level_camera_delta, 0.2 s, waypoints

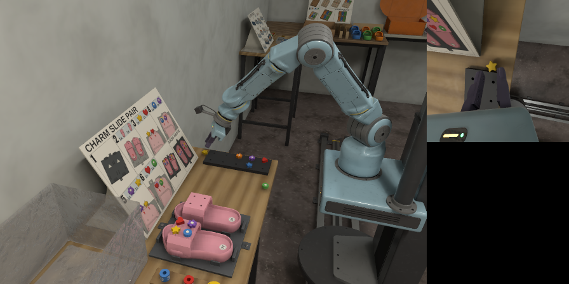R -18 618 1074, -51 86 -2, -1 1 100, 24. Base. Camera 673, 0 50 86, 100 0 0

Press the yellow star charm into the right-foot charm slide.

R500500500 B500500500
